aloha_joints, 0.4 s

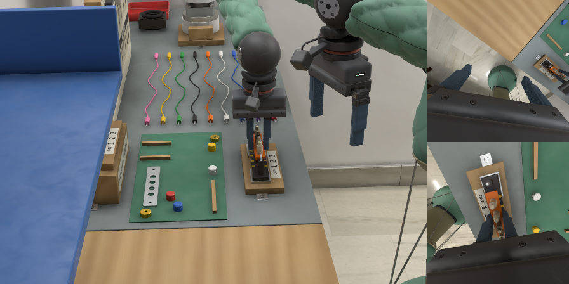R joints 120 41 -113 124 -73 76 10, 604 -101 66, 0 0 -100, 92 -39 0, 21. L joints 119 52 -92 115 -65 102 -115, 630 225 265, 0 0 -100, 0 -100 0, 110. Torso joints 458. Camera 1232 1108 790, -35 -81 -47, -91 41 -2
[2.086, 0.916, -1.599, 2.004, -1.128, 1.778, -2.011, 1.00, 2.095, 0.709, -1.966, 2.173, -1.269, 1.326, 0.175, 0.19, 0.458]

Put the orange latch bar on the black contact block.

[2.086, 0.916, -1.599, 2.004, -1.128, 1.778, -2.011, 1.00, 2.093, 0.709, -1.967, 2.174, -1.272, 1.325, 0.177, 0.33, 0.458]
